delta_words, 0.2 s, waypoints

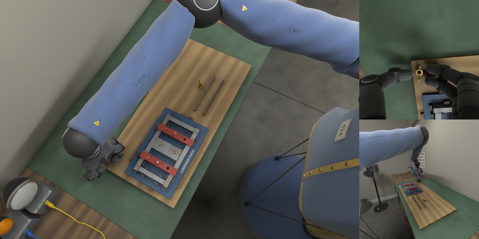R -308 968 218, 0 100 -1, 62 1 78, 28, tips 0 -26 159, 15 24 160, -15 24 160. Base. Camera 992, -5 93 37, 100 5 0

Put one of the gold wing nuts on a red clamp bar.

R left 1 down 9 away 1 tipaway 0 close 16t500507500i500491500m500491500 B500500500
